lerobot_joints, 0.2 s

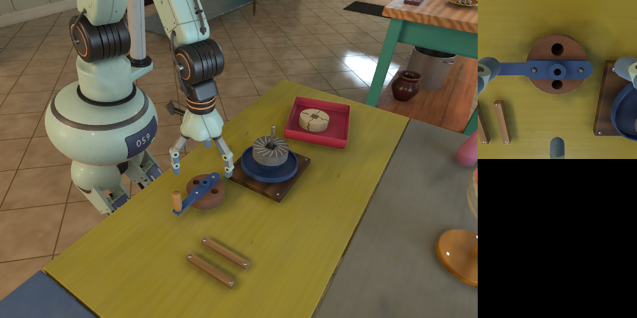R joints 20 16 123 6 34 -77, 354 -129 122, -1 1 -100, 61 79 0, 121, tips 0 -68 147, 59 34 147, -60 34 147. Torso joints 269. Base. Camera 679 -655 638, -31 70 -64, 90 43 3
{"j1.pos": 19.6, "j2.pos": 15.8, "j3.pos": 123.2, "j4.pos": 5.9, "j5.pos": 34.1, "j6.pos": -76.6, "grip.pos": 85, "thumb_x.pos": 0.0, "thumb_y.pos": -68.2, "thumb_z.pos": 146.9, "index_x.pos": 59.3, "index_y.pos": 34.1, "index_z.pos": 146.8, "middle_x.pos": -59.7, "middle_y.pos": 34.2, "middle_z.pos": 147.0, "t1.pos": 269.2, "forward.pos": 0.0, "left.pos": 0.0, "turn_left.pos": 0.0}

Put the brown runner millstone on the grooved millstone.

{"j1.pos": 19.5, "j2.pos": 16.1, "j3.pos": 123.4, "j4.pos": 5.6, "j5.pos": 33.6, "j6.pos": -76.3, "grip.pos": 85, "thumb_x.pos": 0.0, "thumb_y.pos": -68.2, "thumb_z.pos": 146.9, "index_x.pos": 59.2, "index_y.pos": 34.1, "index_z.pos": 146.9, "middle_x.pos": -60.0, "middle_y.pos": 34.2, "middle_z.pos": 146.6, "t1.pos": 269.2, "forward.pos": -0.2, "left.pos": -0.1, "turn_left.pos": 0.0}
